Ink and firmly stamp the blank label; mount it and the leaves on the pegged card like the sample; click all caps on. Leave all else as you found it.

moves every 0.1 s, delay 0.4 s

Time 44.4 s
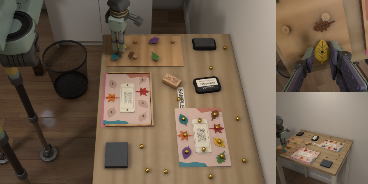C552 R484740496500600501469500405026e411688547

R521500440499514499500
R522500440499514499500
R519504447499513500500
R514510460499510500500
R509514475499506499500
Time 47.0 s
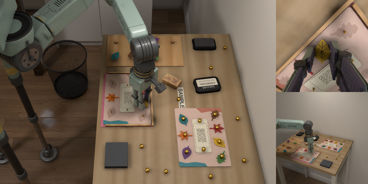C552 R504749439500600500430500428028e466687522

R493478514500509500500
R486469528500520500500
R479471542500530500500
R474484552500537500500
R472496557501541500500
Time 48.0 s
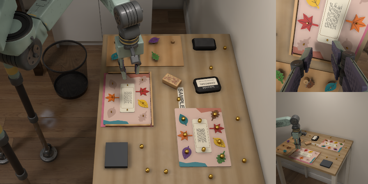C552 R492736465501600499401501484035e445690538

R486511528501520500500e466504504
R494512512501509500500e483496500
R499509503e494493499
R500505501500501501500
hold
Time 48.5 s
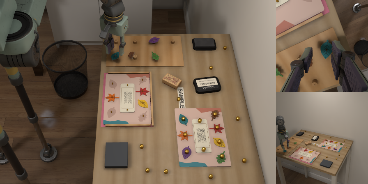C552 R479738491500600499411501546035e412692548

hold
hold
R501506500500500500503
R501512500500500500503
R500513500
R500511500
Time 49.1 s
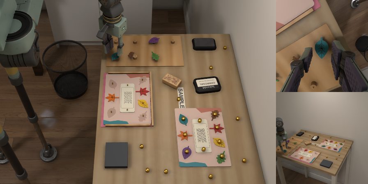C552 R478741493500600500414500550035e407691548

R500508500
R500505500
hold
R500501500
hold
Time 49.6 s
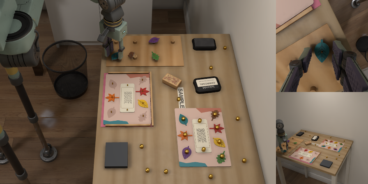C552 R478746493500600500414500550038e408693549

hold
R500500500500499500486
hold
hold
hold
hold
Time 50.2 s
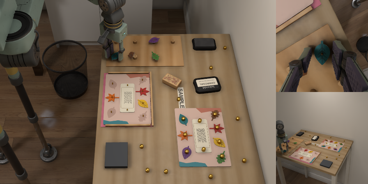C552 R478747493500600500414500550038e408694549

hold
R500496500500500500496
R500488500
R500483495500497500500
R499484486500490500500
R499490474501480500500
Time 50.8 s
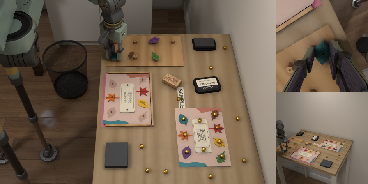C552 R478747493500600500413500550026e408694549

R500495461500469500500
R499499452500463500500
R499500448500459500500e540478487
R499504454499463500500e539488487
R499509463499470500500e537503491
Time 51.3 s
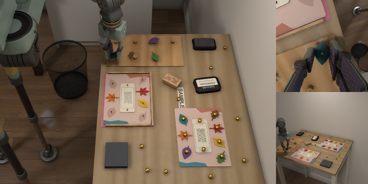C552 R478741485500600501405500531026e411687547

R499513477499481500500e526511496
R499513489499491500500e514512499
R500509497e504506501
R500504500e501503501
hold
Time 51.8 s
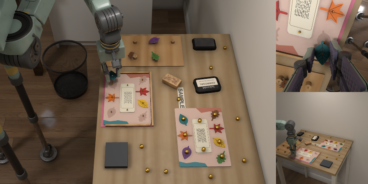C552 R477743462500600501405500470026e430678540

hold
R500500500
R500502500
R500506500
R500508499
R500506499
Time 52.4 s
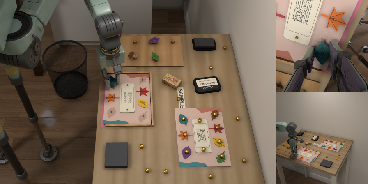C552 R477746461500600500406500466026e434681540

R501504500
hold
R500500500
hold
hold
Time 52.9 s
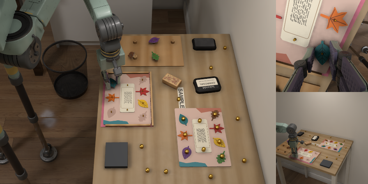C552 R477749460500600500406500466026e435682540

hold
R500500500500499500511
hold
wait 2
R501499500
R503491502500501500500
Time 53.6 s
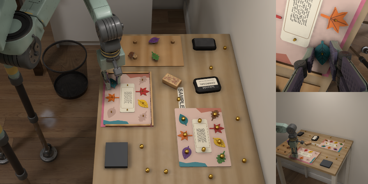C552 R477749461500600500406500465027e435682540

R507481506500502500500
R520473518500506500500
R534469530500509500500
R545479538500512500500
R550492542500513500500
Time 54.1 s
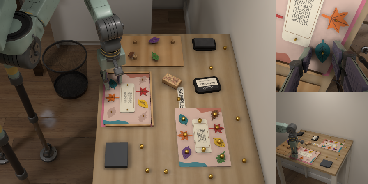C552 R478747461500600500406500465037e435682540

R552500545500514500500
R550501544501513499500
R545504539501512499500
R536508530501510499500
R522512518501506499500
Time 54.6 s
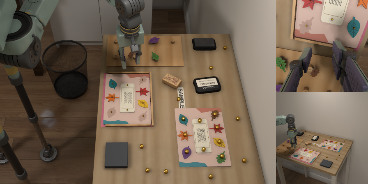C552 R496736476499600499402499482037e434684541

R509512507
R502508501
hold
hold
R500500500
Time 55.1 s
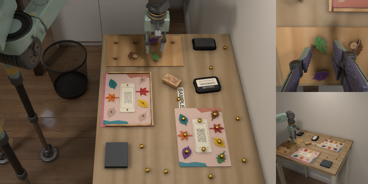C552 R516739494499600499400499500037e440690541

R500501500
R500506500500501500500
R500512500
R500513501500501500500
R500511501
